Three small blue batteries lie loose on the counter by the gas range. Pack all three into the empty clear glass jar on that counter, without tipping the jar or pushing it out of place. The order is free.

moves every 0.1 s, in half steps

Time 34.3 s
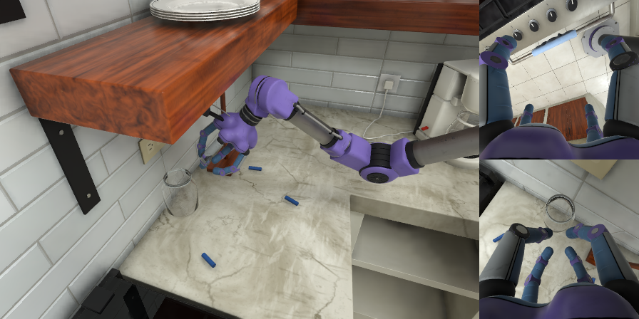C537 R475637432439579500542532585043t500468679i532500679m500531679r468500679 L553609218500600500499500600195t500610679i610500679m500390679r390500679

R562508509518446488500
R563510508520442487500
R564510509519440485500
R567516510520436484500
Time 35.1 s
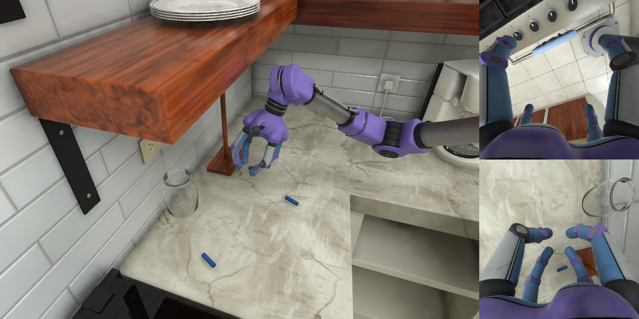C537 R504644434464592484459500591043t500468679i532500679m500531679r468500679 L553609218500600500499500600195t500610679i610500679m500390679r390500679

R565528507522430485500
R565530504522430485500
R567532506522430485500
R567532506522428485500
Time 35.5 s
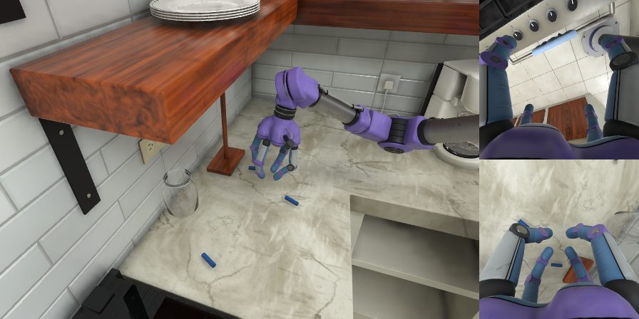C537 R518651435480597486420492559043t500468679i532500679m500531679r468500679 L553609218500600500499500600195t500610679i610500679m500390679r390500679

R564530505522430485500
R561528504522436485500
R554526505518442488500
R541520504512456489500
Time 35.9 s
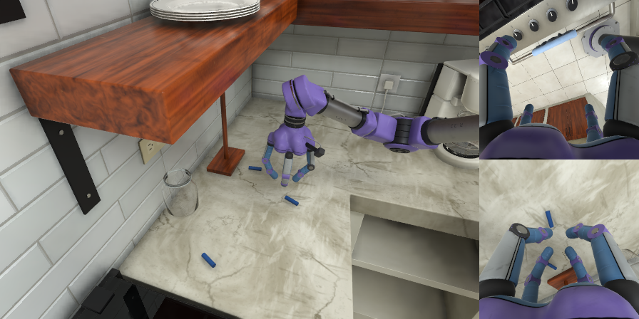C537 R531656436493600495401494514043t500468679i532500679m500531679r468500679 L553609218500600500499500600195t500610679i610500679m500390679r390500679

R527514504509472492500
R514510500504486495500
R507504500502494499500
R504502502502498499500
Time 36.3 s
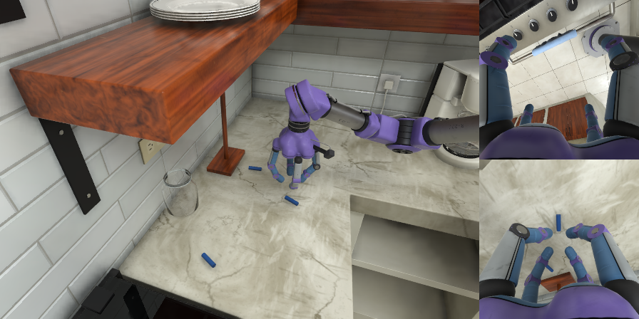C537 R535658436497600499400497500043t500468679i532500679m500531679r468500679 L553609218500600500499500600195t500610679i610500679m500390679r390500679

hold
hold
hold
R501508497
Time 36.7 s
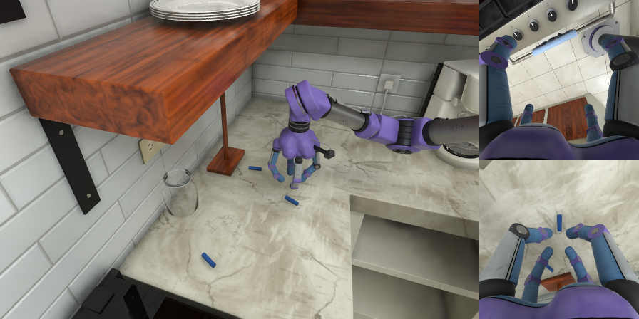C537 R535659437498600499400498500043t500468679i532500679m500531679r468500679 L553609218500600500499500600195t500610679i610500679m500390679r390500679

R501520494
R503540491501498497500
R507556488
R505564487
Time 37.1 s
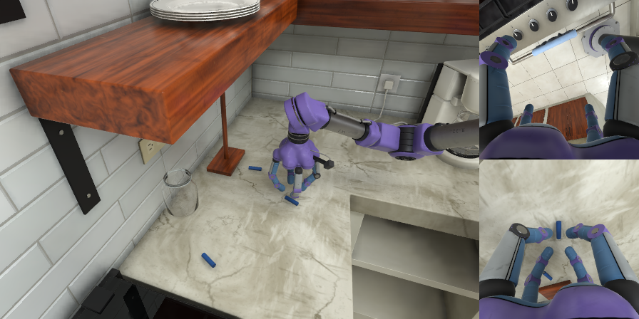C537 R536668435499600499400499499043t500468679i532500679m500531679r468500679 L553609218500600500499500600195t500610679i610500679m500390679r390500679

R504560492502500499500
R501548494
R501536497
R500524500500498500500
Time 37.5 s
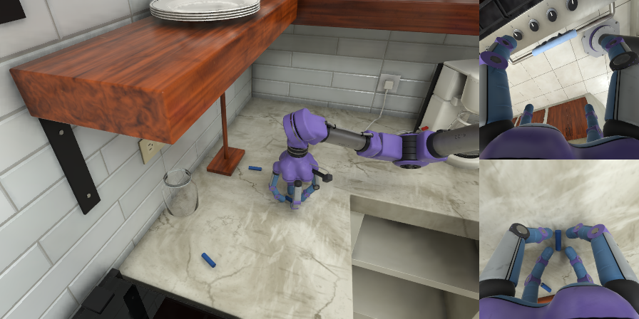C537 R537678434500600500400500499043t500468679i532500679m500531679r468500679 L553609218500600500499500600195t500610679i610500679m500390679r390500679

R500518500
R500510500500500500500
R502504499
hold
hold
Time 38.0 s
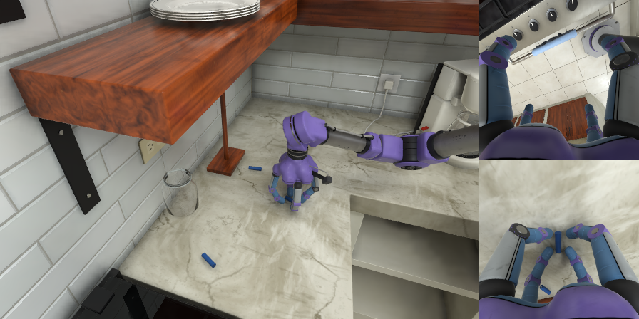C537 R537679434500600500400500499043t500469679i532500679m500531679r468500679 L553609218500600500499500600195t500610679i610500679m500390679r390500679

Rt500512500i488500500m500488500r512500500
hold
Rt500512500i487500500m500487500r513500500
Rt500506498i491500496m500490496r510500496
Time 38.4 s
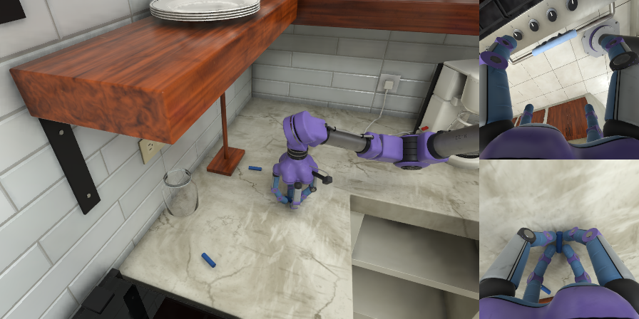C537 R537679434499600500400499499022t500480679i522500679m500521679r478500679 L553609218500600500499500600195t500610679i610500679m500390679r390500679

Rt500515491i477500486m500477486r523500486
Rt500524484i466499475m500465475r534500475
R500498500i470497479m497469478r529502479
R500488500t500522485i471494479m495471479r527506481
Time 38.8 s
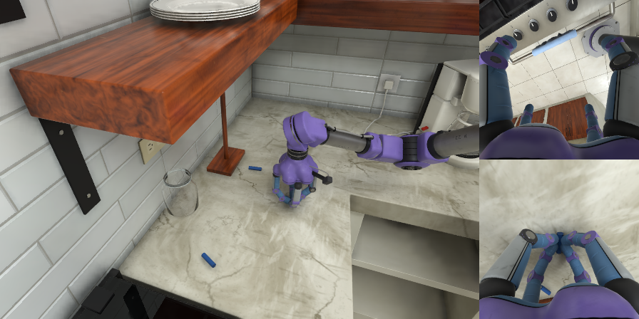C537 R537679434500600500400500499009t500486676i515504675m503514675r488495674 L553609218500600500499500600195t500610679i610500679m500390679r390500679

R498470501502500503500i470493478m495470478r526508481
R496452501502498506500i470492477m495470477r526509480
R482440498503494512500i469491477
R459430496507490517500i469495476m497469476r529505477
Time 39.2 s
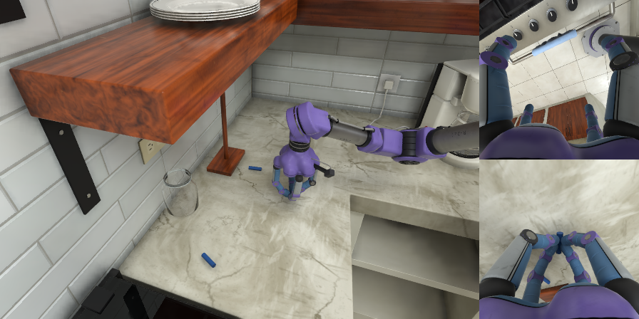C537 R535670433495600501400495497007t500487675i514505675m503514675r488495674 L553609218500600500499500600195t500610679i610500679m500390679r390500679

R438428498509490520500
R426436497511488524500
R422446495511488524500
R423454494513488523500
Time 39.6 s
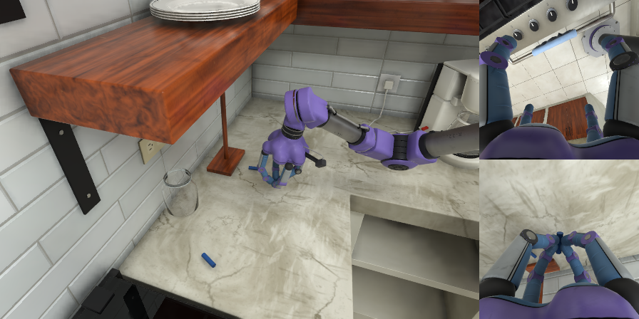C537 R520656433479597507403480487007t500487675i515505675m503514675r488495674 L553609218500600500499500600195t500610679i610500679m500390679r390500679

R427460496513490520500
R432462496513490520500
R435464496512492518500
R436468498512492518500
